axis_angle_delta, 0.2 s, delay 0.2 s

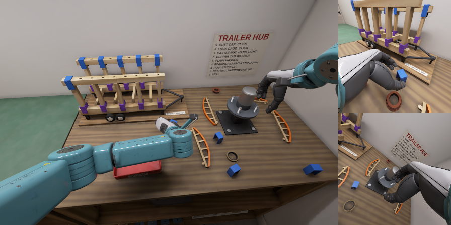R 502 -281 241, 0 0 -100, 100 0 0, 50, tips 15 14 124, 21 79 126, 4 79 125. L 554 16 54, 64 -29 -71, -41 -91 0, 51, tips 16 -14 125, 21 -80 125, 4 -80 125. Base. Head 3 46. Camera 131 4 559, 70 4 -72, 5 -100 0

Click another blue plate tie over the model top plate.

right position: 0.0 0.0 0.0; thumb: 0.0 -0.1 0.0; middle: 0.0 0.0 0.0
left position: 1.8 -0.4 -1.8; rotation: 0.05 0.02 -1.00 0.7; gripper: 3.8; thumb: 0.0 -0.6 0.0; index: 0.0 0.7 0.0; middle: 0.0 0.8 0.0
base: 0.0 0.0 0.0
